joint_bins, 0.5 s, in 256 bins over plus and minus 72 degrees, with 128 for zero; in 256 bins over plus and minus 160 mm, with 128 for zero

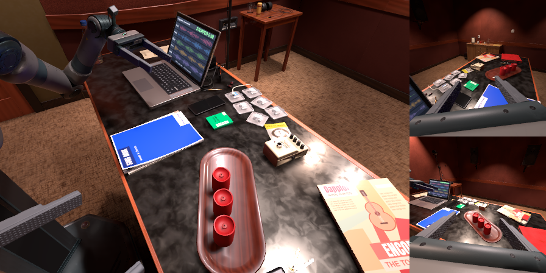R joints 38 26 -9 130 -103 79 0, 563 -76 272, 40 87 -30, 89 -44 -8, 128. L joints -29 37 69 139 -90 68 -6, 395 502 216, 91 -26 -32, -22 -97 13, 101. Torso joints 753. Camera 730 -153 560, -19 69 -70, 97 24 -2

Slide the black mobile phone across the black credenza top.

128 128 128 128 128 128 128 255 142 152 89 131 72 151 195 195 128
